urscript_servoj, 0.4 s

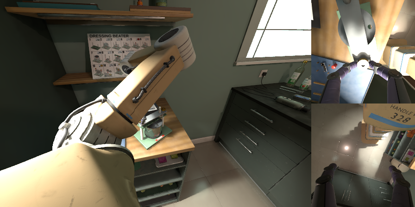R joints 170 19 -118 103 -84 71 68, 256 -202 425, 0 0 -100, 0 100 0, 126, tips 0 -74 146, 0 74 147. L joints 122 8 95 117 67 23 -126, 227 543 170, 0 0 -100, 2 -100 0, 26, tips 0 22 146, 0 -21 147. Torso joints 534. Base. Head 61 31. Camera 61 80 567, 42 75 -52, 87 -49 0
servoj([2.9620, 0.3270, -2.0665, 1.8014, -1.4701, 1.2439, 1.1825]) # right
rq_move(0) # right
set_thumb([0.000, -0.074, 0.146]) # right
set_index([0.000, 0.074, 0.147]) # right
servoj([2.1217, 0.1318, 1.6591, 2.0390, 1.1748, 0.3945, -2.2027]) # left
rq_move(202) # left
set_thumb([0.000, 0.022, 0.146]) # left
set_index([0.000, -0.021, 0.147]) # left
set_torso([0.534])
set_base([0.000, 0.000, 0.0000])
set_head([1.0596, 0.5426])

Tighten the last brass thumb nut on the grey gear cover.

servoj([2.9572, 0.3337, -2.0583, 1.8104, -1.4655, 1.2384, 1.1960]) # right
servoj([2.1197, 0.1319, 1.6621, 2.0409, 1.1736, 0.3924, -2.3866]) # left
rq_move(192) # left
set_thumb([0.000, 0.023, 0.146]) # left
set_index([0.000, -0.024, 0.147]) # left
set_torso([0.535])
set_base([0.000, 0.000, -0.0002])
set_head([1.0604, 0.5397])
